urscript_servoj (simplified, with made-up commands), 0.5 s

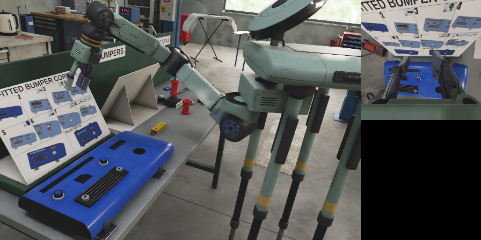R joints 41 117 -67 76 -81 101 68, 815 26 311, 36 1 -93, -42 -89 -17, 53. Torso joints 594. Base. Camera 505 969 626, -6 -91 -41, -100 2 9
servoj([0.7222, 2.0468, -1.1757, 1.3291, -1.4091, 1.7542, 1.1861])
rq_move(143)
set_torso([0.594])
set_base([0.000, 0.000, 0.0000])

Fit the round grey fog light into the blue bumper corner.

servoj([0.7233, 2.0472, -1.1744, 1.3309, -1.4085, 1.7542, 1.1873])
set_base([-0.008, -0.090, -0.2822])
